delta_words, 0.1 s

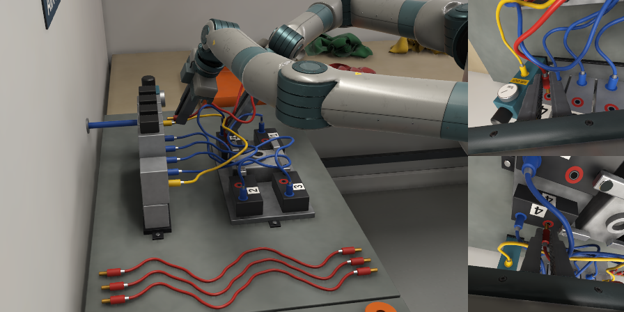R -12 652 1330, -54 82 -19, 33 0 -94, 13. L -129 592 1278, -39 86 33, 14 41 -90, 13. Base. Camera 1583, 0 48 88, 100 0 0

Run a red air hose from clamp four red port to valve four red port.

R near 1 tipaway 0 close 13 L up 1 near 2 close 13 B500500500
